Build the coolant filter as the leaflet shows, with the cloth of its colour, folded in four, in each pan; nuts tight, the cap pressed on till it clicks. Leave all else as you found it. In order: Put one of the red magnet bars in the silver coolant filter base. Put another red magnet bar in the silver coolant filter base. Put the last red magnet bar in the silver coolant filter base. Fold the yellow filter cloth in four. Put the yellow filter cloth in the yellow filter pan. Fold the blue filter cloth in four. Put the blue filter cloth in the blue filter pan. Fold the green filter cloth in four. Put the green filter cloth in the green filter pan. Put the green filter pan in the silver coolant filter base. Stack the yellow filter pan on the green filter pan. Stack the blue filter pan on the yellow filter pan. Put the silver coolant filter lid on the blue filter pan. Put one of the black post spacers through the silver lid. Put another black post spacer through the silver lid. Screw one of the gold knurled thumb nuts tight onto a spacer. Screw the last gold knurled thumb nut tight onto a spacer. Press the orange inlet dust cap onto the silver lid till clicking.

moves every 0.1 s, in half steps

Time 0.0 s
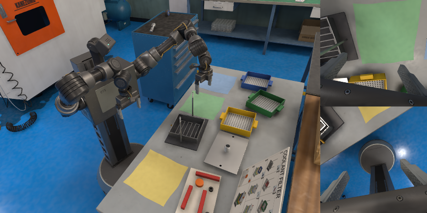C539 R440702485500600500427500432110e401622437 L549715546500600500573500568110e528639603

hold
R500496500 L500496500
R500484500e500484500 L500484500e500484500
R500470500e500468500 L500468500e500468500
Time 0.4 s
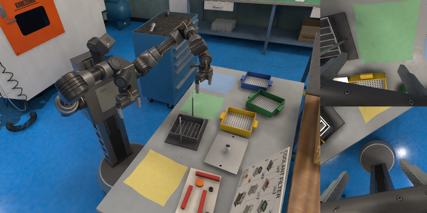C539 R441701485500600500427500432110e401621437 L549714546500600500573500568110e528638603

R498456501e500456500 L498454501e500456500
R498448501e496452501 L498446501e498452501
R500446500e496452501 L499446498e497452499
R499454498e498456501 L500454500e499456498
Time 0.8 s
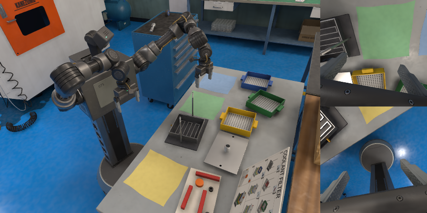C539 R440690486500600500427500432110e400611437 L549703545500600500573500568110e528628603

R499456498e498456501 L500458500e500458500
R500456500e500456500 L500458500e500458500
R500458500e502458499 L500460500e500458500
R500458500e502458499 L498456501e500456500
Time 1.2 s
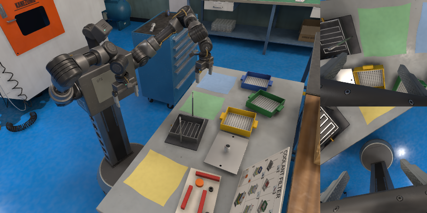C539 R440680485500600500427500432110e400602437 L549693546500600500573500568110e528619603

R500458500e500458500 L500456500e500456500
R498458501e500458500 L500458500e500458500
R498466501e504462499 L500466500e503462501
R500478500e507472496 L500478500e504472501
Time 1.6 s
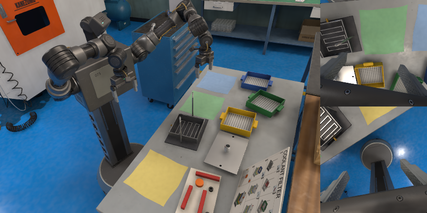C539 R440673485500600500427500432110e400593437 L549686546500600500573500568110e528610603

hold
L500500500
hold
hold
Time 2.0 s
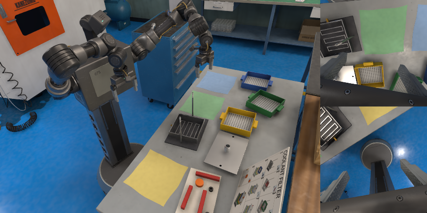C539 R441672485500600500427500432110e401592437 L549685546500600500573500568110e529609603

hold
B501500503
B504500512
B510500526
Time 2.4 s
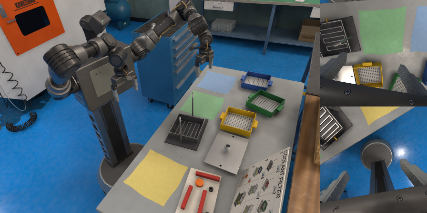C539 R442672486500600500428500430110e403592436 L549685548500600500571500570110e528609604

B515501540
L505502503 B520501552
L503502503 B524501563
R503500503 B526502570
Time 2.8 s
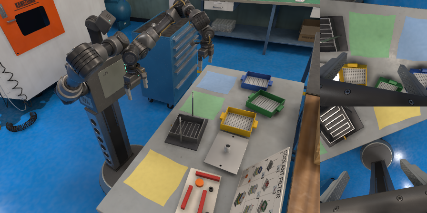C539 R458672489500600500440500420110e424592434 L554685568500600500559500580110e524609618

B528502575
L499500503 B528502575
B528502573
B526502570
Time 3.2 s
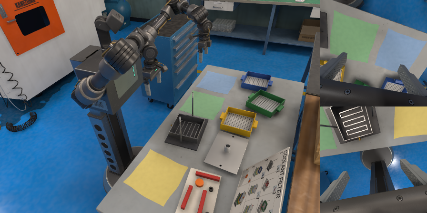C539 R476672497500600500457500410110e457592437 L554685593500600500542500591110e514609639

B524502562
B520501553
B515501540
R497500497 B510501527
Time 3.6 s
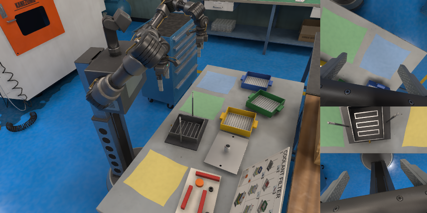C539 R490672506500600500473500404110e480592443 L551685614500600500527500596110e504609651

L497496497 B505500514
L498496494
R497498497
hold
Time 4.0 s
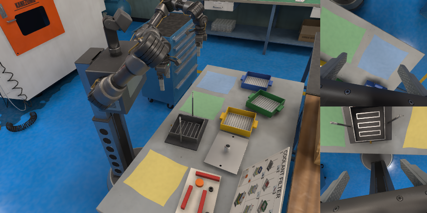C539 R491672506500600500474500403110e483592444 L551685614500600500525500597110e503609652

hold
L503502501
hold
hold
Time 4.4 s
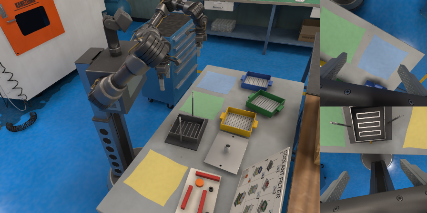C539 R491672506500600500474500403110e483592444 L551685615500600500525500597110e503609652

hold
R502500487500506500500
R505500475500512500495e486494477
R510502459500518500500e482496464
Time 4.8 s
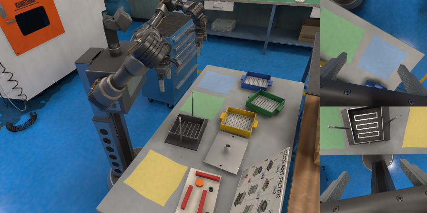C539 R492672503500600500469500405109e482592442 L551685615500600500525500597110e503609652

R512504446500522500490e483500453
R514508432500530500500e473498443
R517510421500534500494e467498437
R517514415500536500500e470510432
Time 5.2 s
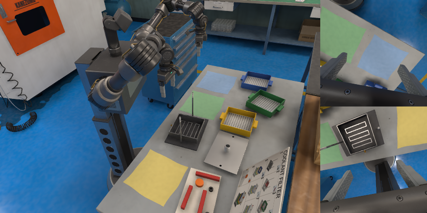C539 R495674490500600500452500412094e477591430 L551685614500600500525500597110e503609652

R516520413500538500494e477520430
R517526410500540500500e478524431
R517528410500540500495e466512441
R517530410498538501500e465514444
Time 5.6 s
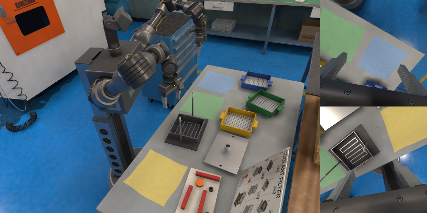C539 R499679470499600501427500432083e472595416 L551685614500600500525500597110e503609652

R515530409497538499494e471526442
R513534410499540498500e473532442
R514538407500538500494e467520450
R514540407500538500500e468522454
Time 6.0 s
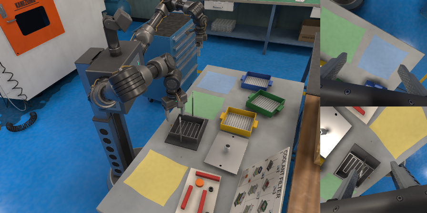C539 R502687451499600501411500455071e465601404 L551685614500600500525500597110e503609652

R512542408497538499493e472532452
R510546406497540499500e476544451
R511550404500540500494e476548451
R510556406500538500500e479550454
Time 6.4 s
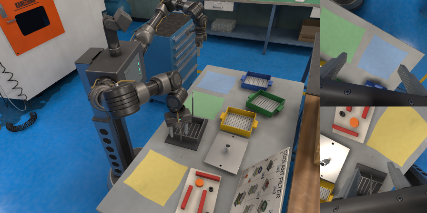C539 R504697431500600501402500482058e460609394 L551685615500600500525500597110e503609652

R510566406500536500494e480552458
R507572412499536498500
R508574415497534499495
R505576418497532499500
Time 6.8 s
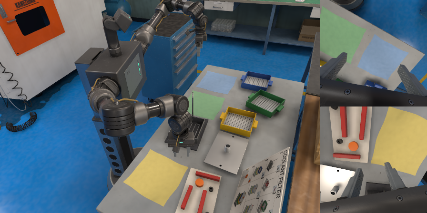C539 R506710415500600501400500504047e456620386 L551685614500600500525500597110e503609652

R506580420499530498495
R504584421500530500500
R505582425500530500496e492568475
R503580430499528498500
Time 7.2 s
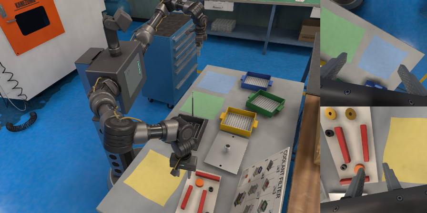C539 R507729396499600501404499529038e454633380 L551685614500600500525500597110e503609652

R503576436499524498497
R502564449497518499500e499550490
R502548461497514499500e498542492
R500534473499510498500e496530495
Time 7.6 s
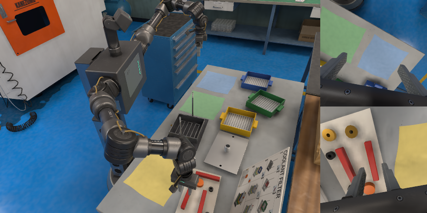C539 R507742386500600500409500541035e453644378 L551685614500600500525500597110e503609652

R501522483500506500500
R500510494500504500500
hold
R500500500
hold
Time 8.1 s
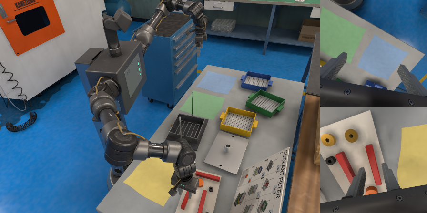C539 R507744385500600500410500543035e453646377 L551685614500600500525500597110e503609652

R500502500
R501514504
R504530505
R504538505
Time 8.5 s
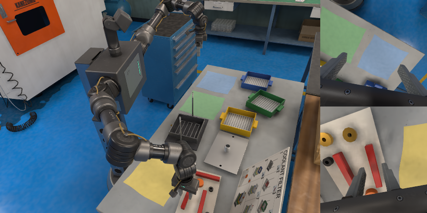C539 R507748385500600500410500543035e454648378 L551685614500600500525500597110e503609652

R501536502
R500532500
R500528500
hold
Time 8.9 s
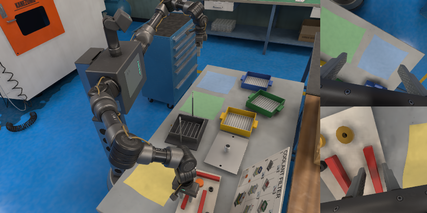C539 R507755385500600500410500543035e456652378 L551685614500600500525500597110e503609652

R501506502
R500500500
hold
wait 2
R498500501500500500465
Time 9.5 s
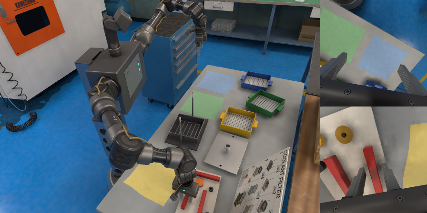C539 R507755385500600500410500543035e456652378 L551685614500600500525500597110e503609652

hold
hold
hold
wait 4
R500482500
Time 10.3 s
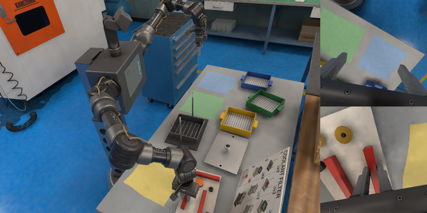C539 R507755386500600500410500543017e456652378 L551685614500600500525500597110e503609652

R503462501
R506442506
R510434518500498500500
R527442544
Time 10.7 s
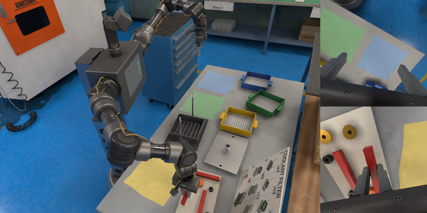C539 R508747386500600500410500543017e455647378 L551685614500600500525500597110e503609652

R545456567500498500500
R557468585
R561474592500498500500e571480544
R560482596e575484551
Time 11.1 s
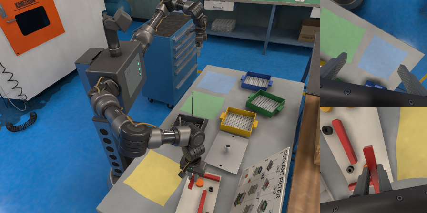C539 R519738403500600500409500541017e467643385 L551685614500600500525500597110e503609652

R559484597502498499500e572486554
R557486597502496499500e568494556
R554488596e568496562
R552492597
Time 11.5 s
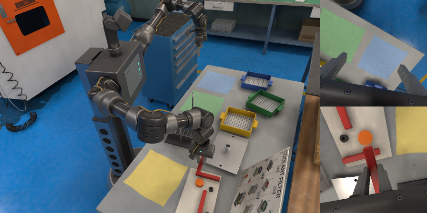C539 R529735421500600500408500540017e481641397 L551685614500600500525500597110e503609652

R552494601
R548496602
R544498604
R542498604
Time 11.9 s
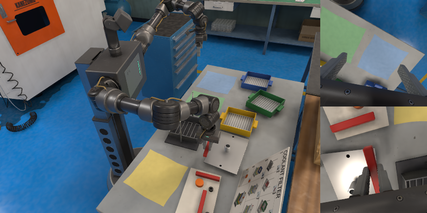C539 R541734444500600500408500539017e494642412 L551685614500600500525500597110e503609652

R538500603
R532500607
R526500607
R515500611
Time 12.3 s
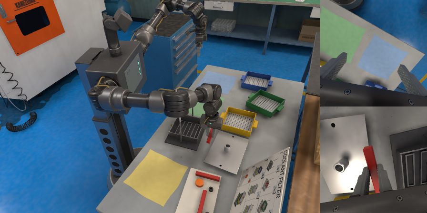C539 R548735467500600500408500539017e504643430 L551685614500600500525500597110e503609652

R499502608
R471504593e515494552
R444504575e506482532
R427502553e500486506
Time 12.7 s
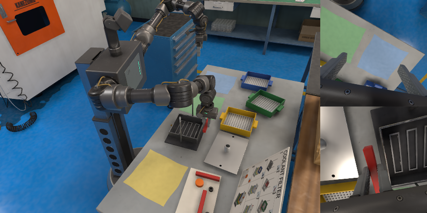C539 R545736485500600500408500540017e507643442 L551685615500600500525500597110e503609652

R417502542e499498496
R415502536e499502496
R412504535
R412506533
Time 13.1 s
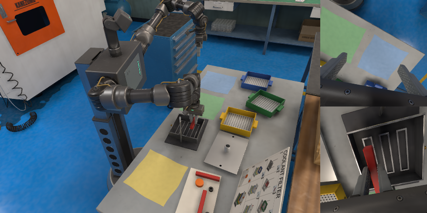C539 R528737494501600500408500540017e507643442 L551685614500600500525500597110e503609652

R411508531
R418510526
R431516520
R456528514
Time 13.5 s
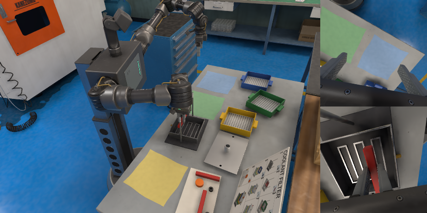C539 R509739500501600500408500540017e508646445 L551685615500600500525500597110e503609652

R481538506
R496538501
R500534500
R500520500
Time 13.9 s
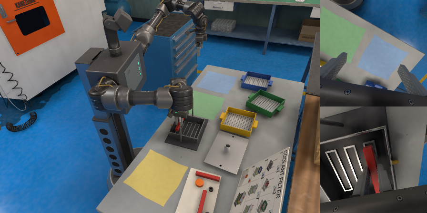C539 R506746501500600500408500540017e509652446 L551685615500600500525500597110e503609652

hold
hold
R498506501500498500500
R498514501
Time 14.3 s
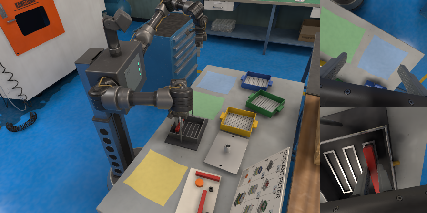C539 R506748501500600500408500539017e509653446 L551685615500600500525500597110e503609652

R498518501
R500516500
R498514501
R499512498
